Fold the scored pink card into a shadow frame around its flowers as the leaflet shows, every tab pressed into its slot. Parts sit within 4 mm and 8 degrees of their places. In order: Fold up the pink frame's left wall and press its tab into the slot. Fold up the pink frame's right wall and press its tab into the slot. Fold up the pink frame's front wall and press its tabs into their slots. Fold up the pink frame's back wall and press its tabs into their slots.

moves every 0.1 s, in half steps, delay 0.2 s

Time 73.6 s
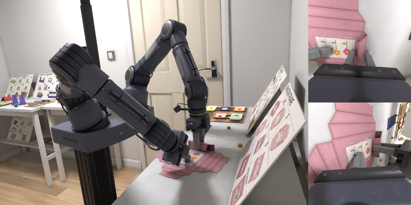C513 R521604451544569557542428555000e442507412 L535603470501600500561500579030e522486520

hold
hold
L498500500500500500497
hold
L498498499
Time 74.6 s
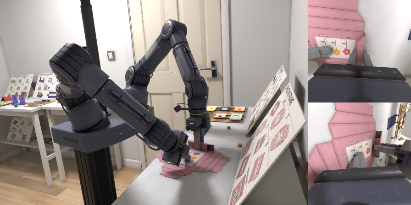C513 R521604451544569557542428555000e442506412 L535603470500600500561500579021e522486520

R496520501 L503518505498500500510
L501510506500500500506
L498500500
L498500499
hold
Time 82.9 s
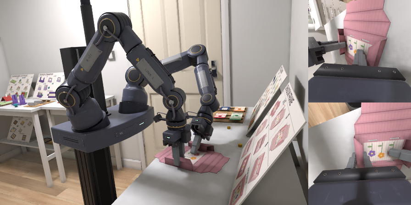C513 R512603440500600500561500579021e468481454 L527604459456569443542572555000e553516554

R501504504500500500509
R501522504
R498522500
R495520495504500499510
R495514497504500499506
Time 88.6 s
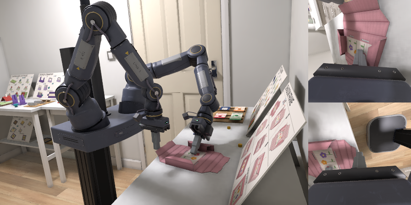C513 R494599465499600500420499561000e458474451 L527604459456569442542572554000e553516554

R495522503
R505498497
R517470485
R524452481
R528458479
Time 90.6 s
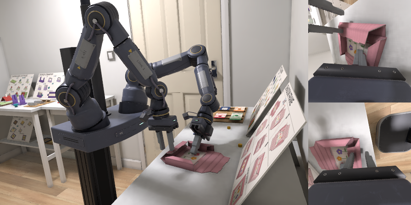C513 R502597460514598489422518560034e457469462 L527604459456569442542572554000e553516554

R514532488485500483500
R522546482491500490500e574566644
R522534480500500500500e542534510
R515512486507500511500e492492364
R516494483512502514500e462484291
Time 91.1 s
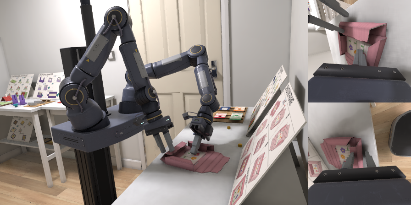C513 R504603458529593478426536556034e470475492 L527604459456569442542573554000e553516554

R520488481513500517500
R520486481516500521497
R513496486518500520508
R509504494518500520500
R501514498518500520500
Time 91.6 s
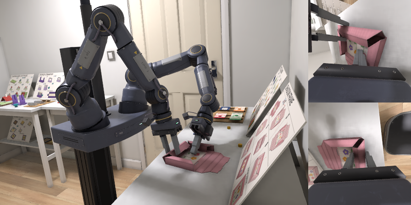C513 R508601455516598487422520559034e462476454 L527604459456569442542572554000e553516554

R500518500515500517500
R499514502509500510490
R499506502503500503487
hold
hold
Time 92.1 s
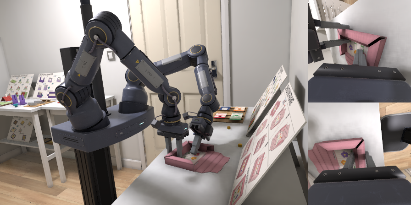C513 R509603454500600500420500561033e461484440 L527604459456569443542572555000e553516554

hold
hold
R503500497
R503494497
hold
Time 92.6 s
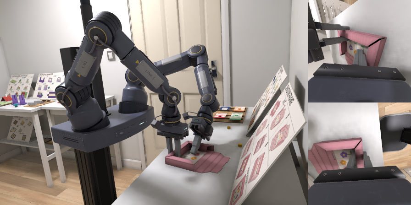C513 R509603455500600500420500560021e461484440 L527604459456569442542572554000e553516554

R503508497
R502520500
R497522503
R493516504500502498506
R495510503
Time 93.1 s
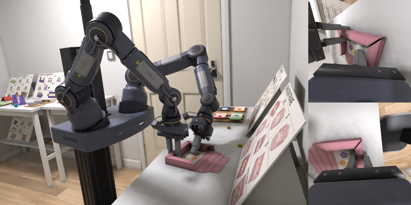C513 R509604455500600501420499560022e462485440 L527604459456569442542572554000e554516554

R496506501
R496506501499500502500
hold
hold
hold
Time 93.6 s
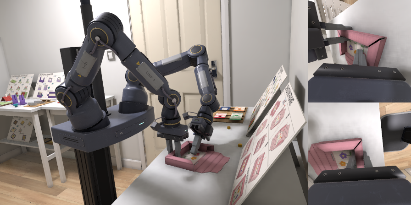C513 R509605455500600500421500561021e463485441 L527604459456569442542572554000e554516554

hold
hold
R498472500
R503448497502500500496
R531456478
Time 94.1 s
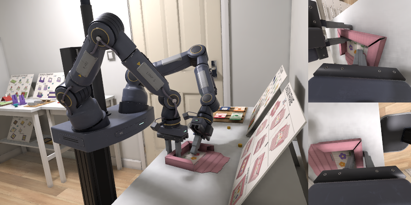C513 R508605455500600500421500561028e463485441 L527604459456569443542572554000e554516554

R561482456500500500487
R575496446
R578498443500500500485
R576498444500500498500
R575500444498500499495
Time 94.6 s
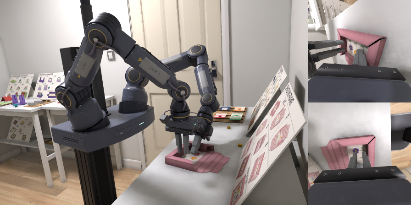C513 R521598446500600500421500561008e463489438 L527604459456569443542572554000e553516554

R575500444
R575502446500500498500
R571510447
R566520450
R544528468
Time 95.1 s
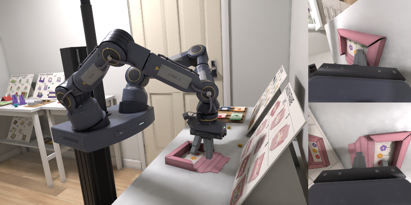C513 R541598431500600500421500561000e473504436 L527604459456569443542572555000e553516554

R517530487497500497500
R501528498
R498522499
R500516498500500500500
R500508500
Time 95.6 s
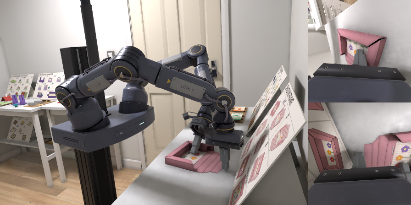C513 R549605426502600499421502561000e478513437 L527604459456569443542572554000e553516554

hold
hold
R491502506
R485498512
R486486512502500501500
R491470506503500503500
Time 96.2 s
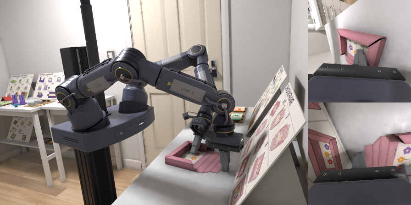C513 R548606426502600499421502561000e477512437 L527604459456569443542572555000e553516554

R485468514
R476472520
R469488524
R468506527
R483526515
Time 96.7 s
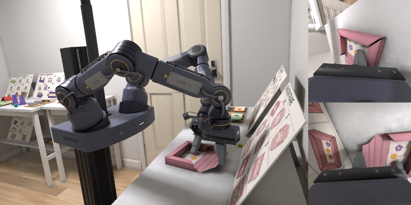C513 R545599428502600499421502561000e474505437 L527604459456569443542572554000e554516554

R502536500
R503526497
R495496503
R481468513
R474452519
